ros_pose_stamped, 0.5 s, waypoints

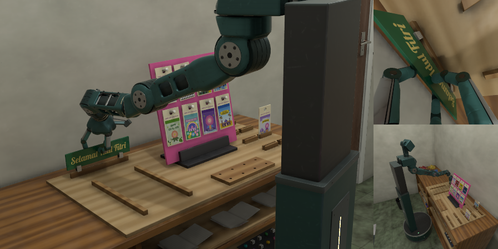R 725 -103 81, 25 -6 -97, -28 95 -13, 32, tips 0 -37 153, 0 0 139, -31 18 153. Base. Camera -477 972 676, 57 -76 -30, -81 -59 -4
pose: {position: {x: 0.7249, y: -0.1033, z: 0.0815}, orientation: {x: -0.150, y: 0.980, z: -0.048, w: 0.118}}
gripper: {position: 0.0317}
thumb: {thumb_x: 0.0000, thumb_y: -0.0365, thumb_z: 0.1529}
index: {index_x: -0.0004, index_y: -0.0002, index_z: 0.1388}
middle: {middle_x: -0.0307, middle_y: 0.0177, middle_z: 0.1528}
base: {forward: 0.0000, left: 0.0000, turn_left: 0.000}

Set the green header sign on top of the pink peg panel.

pose: {position: {x: 0.7257, y: -0.1036, z: 0.1405}, orientation: {x: -0.146, y: 0.981, z: -0.046, w: 0.116}}
gripper: {position: 0.0383}
thumb: {thumb_x: 0.0000, thumb_y: -0.0349, thumb_z: 0.1523}
index: {index_x: -0.0118, index_y: -0.0067, index_z: 0.1274}
middle: {middle_x: -0.0284, middle_y: 0.0171, middle_z: 0.1529}
base: {forward: 0.0000, left: 0.0000, turn_left: -0.001}
